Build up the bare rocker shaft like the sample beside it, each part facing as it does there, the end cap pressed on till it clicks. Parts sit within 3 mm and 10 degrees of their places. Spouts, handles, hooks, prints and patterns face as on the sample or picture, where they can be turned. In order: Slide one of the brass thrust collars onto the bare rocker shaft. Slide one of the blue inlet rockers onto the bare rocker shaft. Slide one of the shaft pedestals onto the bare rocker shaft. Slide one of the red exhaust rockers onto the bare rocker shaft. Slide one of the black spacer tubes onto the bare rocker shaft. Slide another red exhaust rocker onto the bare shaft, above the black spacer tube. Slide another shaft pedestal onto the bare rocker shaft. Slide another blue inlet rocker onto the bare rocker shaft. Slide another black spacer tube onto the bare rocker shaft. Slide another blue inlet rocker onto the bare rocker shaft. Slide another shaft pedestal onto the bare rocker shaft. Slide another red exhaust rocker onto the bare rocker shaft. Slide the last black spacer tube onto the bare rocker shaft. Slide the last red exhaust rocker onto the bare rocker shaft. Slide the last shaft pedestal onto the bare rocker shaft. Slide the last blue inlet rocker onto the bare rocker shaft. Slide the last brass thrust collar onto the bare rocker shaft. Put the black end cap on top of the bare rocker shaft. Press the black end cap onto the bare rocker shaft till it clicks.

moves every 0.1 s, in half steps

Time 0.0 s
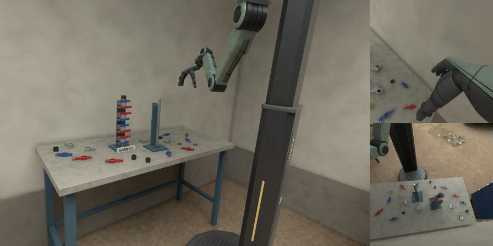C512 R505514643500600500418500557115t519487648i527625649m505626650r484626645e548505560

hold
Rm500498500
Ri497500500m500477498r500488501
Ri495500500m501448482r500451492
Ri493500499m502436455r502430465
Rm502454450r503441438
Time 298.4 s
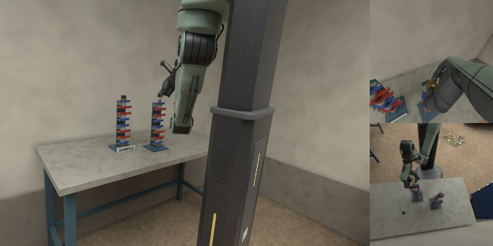C512 R463534570450586496506508600014t523532629i523579631m508553581r486550571e500557496

hold
hold
R500504500498500498500
R500510502496500496500
R500516502496500498500
R500520500
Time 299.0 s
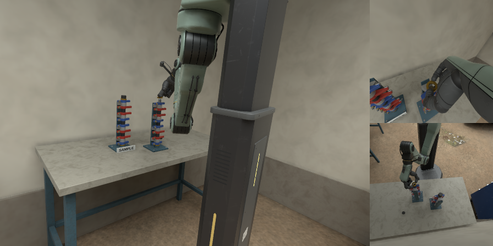C512 R463536571451587494506510599014t523532629i523579631m508553582r486550572e499557496

R500520500
R500520500
R500522500
R500520500
R500510500
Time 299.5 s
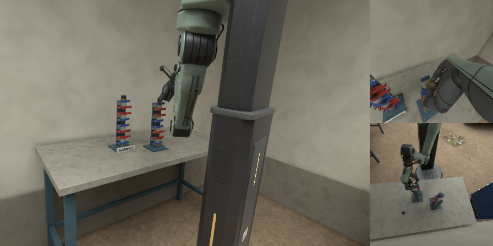C512 R463542571451587494506510599014t523532629i523578631m508553582r486550572e500560492

hold
R500502500
hold
Ri500498499
Rt500501500i500499500
Rt500499500i500501500
hold
Rt500498500i500501500
Ri500502500
Rt500496500i500503500
Rt500494500i499507500m500500502r500499502
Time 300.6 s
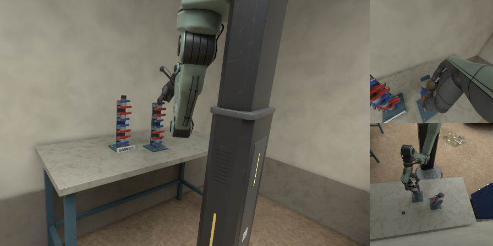C512 R463543571451587494506510599018t523529629i523581631m508553582r486550572e500560492

Rt499496500m500500505r500499504
Rm500500506r500499505
R500496500m500500505r500499504
R508484505r500499503
R519474515m500500502
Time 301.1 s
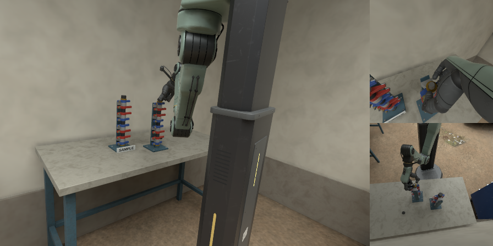C512 R464541571451587494506510599025t522525629i522587631m508552589r486548578e500560493

R538476527
R551482537r500500501
R553486538
R549490535
R536494526
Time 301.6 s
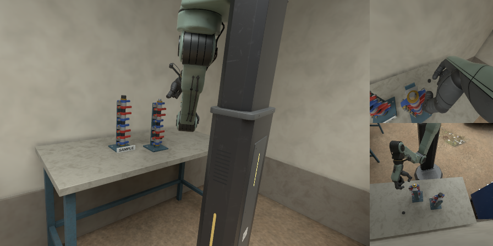C512 R475537579451587494506510599025t522525629i522587631m508552590r486548580e507554501

R521496517
R509498507
hold
R500500498
hold
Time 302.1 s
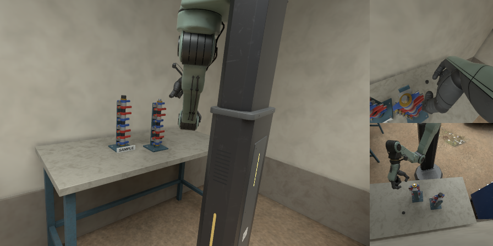C512 R480536582451587494506510599025t522525629i522587631m508552590r486548580e509553502

hold
R500500500
Rt500500501i499501502
Rt501494509i498509511
Rt501481518i497523518
Rt501469517i498530515
Rt498469508i500522506
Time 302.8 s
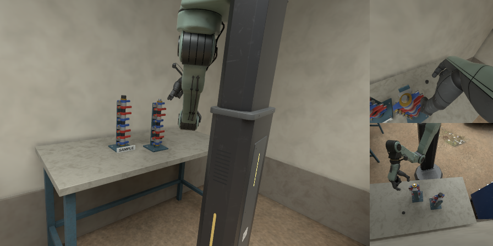C512 R480536582451587494506510599056t523506647i519612650m508552590r486548580e509553502

Rt497481501i501510500
Ri501505499
hold
Rt499499500
R502504504t499506501i499497501
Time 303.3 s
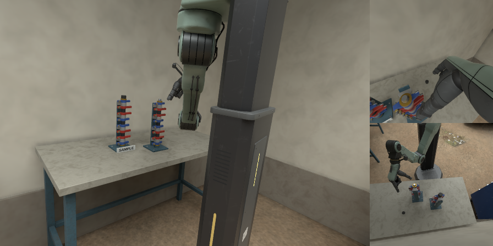C512 R480536582451587494506510599081t520487648i520622649m508552590r486548580e509553502

R507522518t500510501i500494501
R512544531502502500500t500512501i500491500
R517562545t500509500i500492499
R520574555504500500500t500506500
R518580561506502500500t500503498i500495499
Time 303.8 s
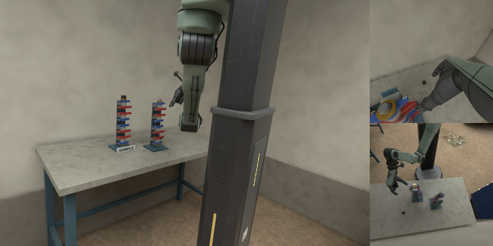C512 R483549592451587495506509599060t520502650i520610650m508552590r486548580e510555499

R516584561506502502500t500502498i500492500
R510586559506502502500t500506499i500490500
R504586560506502500500t500509500i500489500
R496586558506504500500t500510500i500489500
R486586557508504499500t500511500i500489500
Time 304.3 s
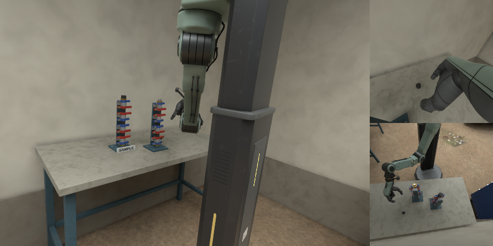C512 R486570607450587498506506600046t520509648i520597650m508552590r486548580e511555499

R474584552t500511500i500490500
R461582547506502500500t500511500i500496500
R451576542506502500500t500499500i499500500
R448570536506504500500t500502500i500496500m500500498r500500498
R458560529506502500500t500499500i500499500m500501500r501500500
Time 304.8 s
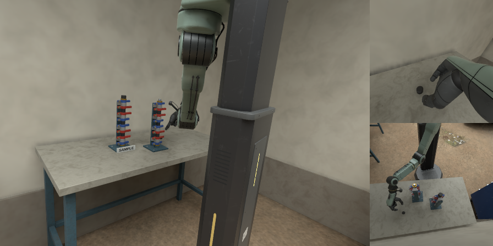C512 R475595621450587502508502600031t520520648i519588650m508552589r486548580e506551504

R470550524t500505500i500498500m500500501
R483536515504502500500t500505500m500500501r500500501
R493524511t500501500
R496516506t500503499i500495499m500500498r500500498
R498508504t500501500i500499500m500501500r500501500
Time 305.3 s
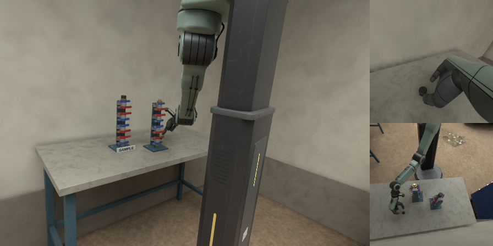C512 R471605626450587504508500600025t520525648i520585650m508552589r487548579e504548507

R498504502t500502500i500499500m500500501
Rt500505500i500496500m500500498r500500498
Rt500500501i500501500m500500501r500499500
Rt500499500
R498502498r500500502
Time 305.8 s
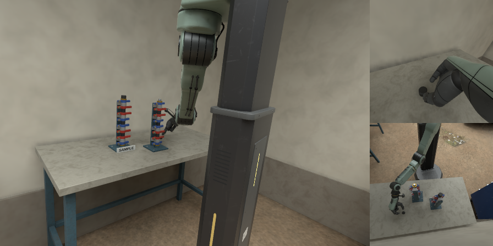C512 R471605626450587504508500600022t520527649i520585650m508552589r487548579e504548507

R484512499
R472522502
R472528502
R482532501
R492528499
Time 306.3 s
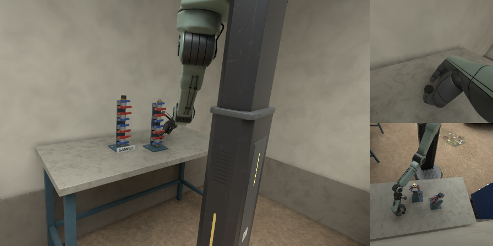C512 R465610626450587504508500600024t520526648i520586650m508552590r487548580e501545509

R498518500
R500508500
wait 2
Rt500502500i500499500
Rt500505500i500496500
hold
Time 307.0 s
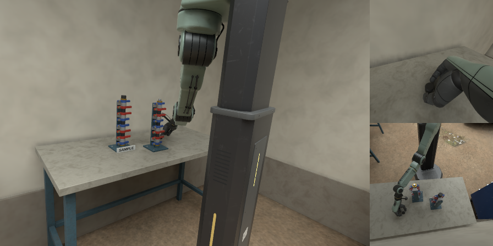C512 R465614626450587505508500600023t520527648i520585650m508552590r487548580e501545510

Ri500496500
Rt499503500i500496500
Ri500496500
Rt499503500i500496500
Rt500503500i501496500
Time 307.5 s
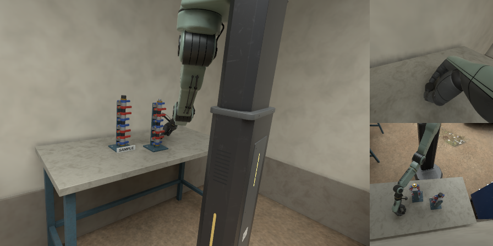C512 R465614626450587504508500600015t520532648i520580650m508552590r487548580e501545510

Rm500500499
Rt500509498i501491498m500500497r500500497
Rt501515496i502486496m500499496r500500496
Rt501513496i502488496m500500496
Rt501506498i501494498m500500496r500500496
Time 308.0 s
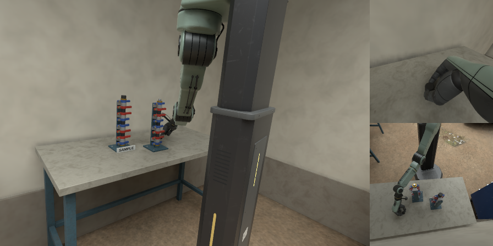C512 R465614626450587504508500600012t520534648i521577650m508552586r487548577e501545510

R498494500m500500496
R498484500m500500496r500500497
R500474500m500500496r500501497
R500470500
R500474500m500500496r500501497
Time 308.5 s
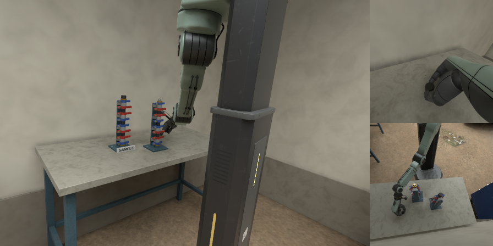C512 R465609626450587505509499600013t520533648i521578650m508552580r487549571e501546509

R500482498
R500490500m500501497r500501497
R500496500
hold
Rr499501499
R500498500
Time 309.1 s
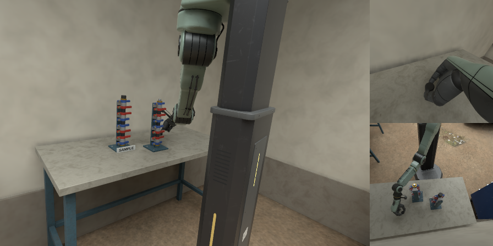C512 R465606626450587504508500600013t520533648i521578650m508553576r487551568e501547508

R500488500e500488500
R500472500e500470500
R500458500e500460500
R500452498e500460500
R500452498e500460498
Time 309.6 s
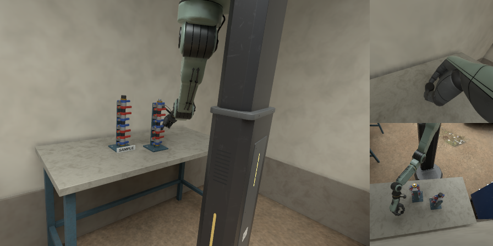C512 R465598626450587505508500600013t520533648i521578650m508553576r486551567e501539508

R500458500e500458500
R500472500e500458504
R500488500
hold
hold
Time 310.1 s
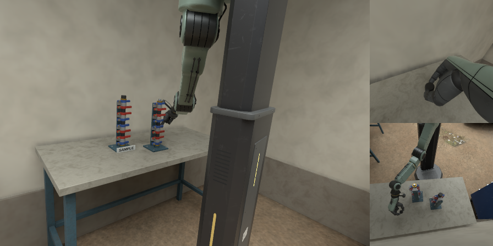C512 R465592626450587504508500600013t520533648i521578650m508553576r486551567e501532508

hold
hold
R501476488500498500500
R500450476500494500500
R500430466500490500500t501508498i500493498m500501500
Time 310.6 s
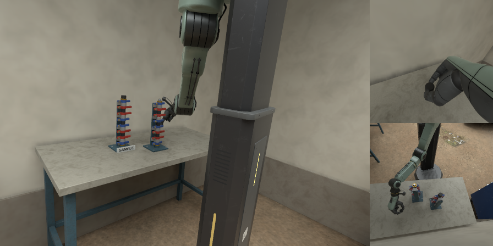C512 R465586624450587504507499600013t520533648i521578650m508553576r486551567e502535505

R499418458498488500500t502511498i501490498
R501412456498488502500t502513497i502488497
R501408456498486502500t502514497i502486496
R501406452498486500500t501515496i502484495
R501406452498486500500t501516496i502483495
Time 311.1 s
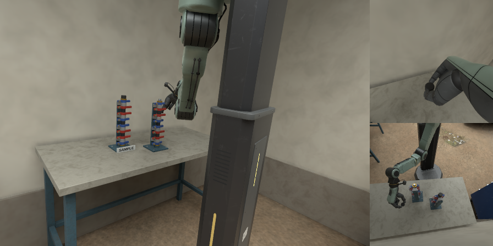C512 R465562611450587499496499600013t521534648i521577650m508554576r486551567e503540500

R500408450498486500500t502518495i503482495
R502408448498486500500
R502412444498486500500
R500416440498486502500
R499420434498488502500
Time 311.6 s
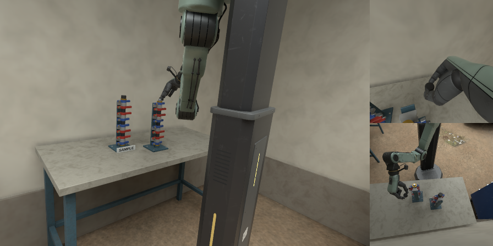C512 R465535594450587493483499599012t521534648i521577650m508554576r486551567e505540500

R501428428498490500500
R500450422498492500500
R500474422498494500500
R501492432
R500502446
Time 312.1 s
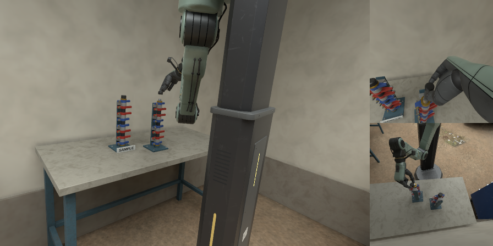C512 R465526576451587491479499598012t521534648i521577650m508554576r486551567e505543495

R500512466
R501518484t501515496i502485495
R500514496t501513497i502487496
R500510500t501507499i501492498m500500499
R500506500i501493499
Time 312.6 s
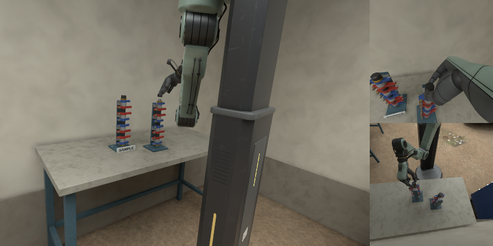C512 R465529571451587490479499598013t520533648i521577650m508554576r486551567e505546491

hold
Ri501493498
hold
R500500500
R500504500
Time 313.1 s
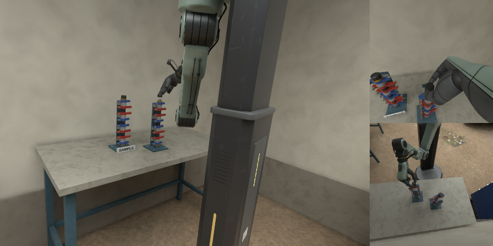C512 R465530571451586490479500598013t521533649i521578650m508554575r486551567e505547491

R500510500
R500514500
R500512500
R500512500
R500512500
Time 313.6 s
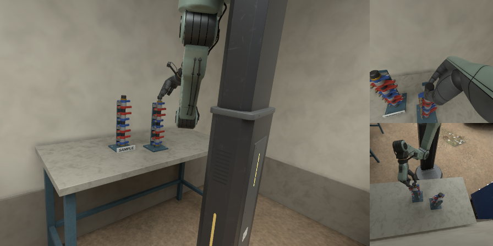C512 R465533571451586490479500598013t521533649i521578650m508554575r486551567e505548489

R500512498
R500510500
hold
hold
Rt499510497i501492498m500500501
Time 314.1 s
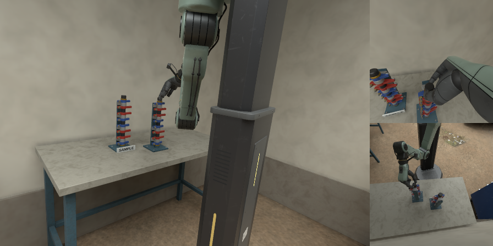C512 R465535571451586490479500598014t521533649i521577650m508554575r486551567e505549488

R498500500t499512497i501490498
Rt500510498i501492498
Rt501504499i501497499m500500499
Rt501499500i500501500
hold
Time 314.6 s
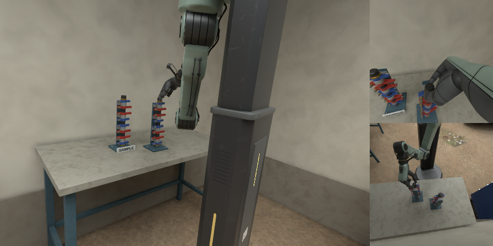C512 R465535571451586490479500598015t520532649i521578650m508554575r486551567e505549487

Rt501499500i500501500
R500500500i500501500
Rt501498500i500503500
Rt500496500i499504500
Rt500496500
